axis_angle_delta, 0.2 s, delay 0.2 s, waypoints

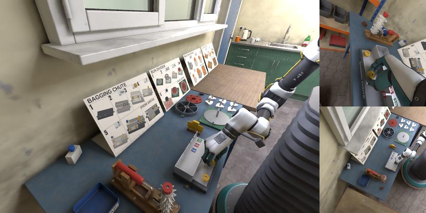R 347 -332 48, 1 1 -100, 93 -37 1, 20, tips 16 31 124, 24 66 125, 6 65 125, -10 43 56, -22 41 51. Base. Camera 798 -218 586, -59 -59 -55, -73 69 4

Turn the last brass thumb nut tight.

position: 0.1 -0.2 0.0; rotation: -0.01 0.02 1.00 24.8; gripper: 3.0; thumb: -0.1 -0.6 0.0; index: 0.0 0.6 0.0; middle: 0.0 0.7 0.0; ring: 0.0 -0.1 0.0; little: 0.1 -0.1 0.1
base: 0.0 0.0 0.0
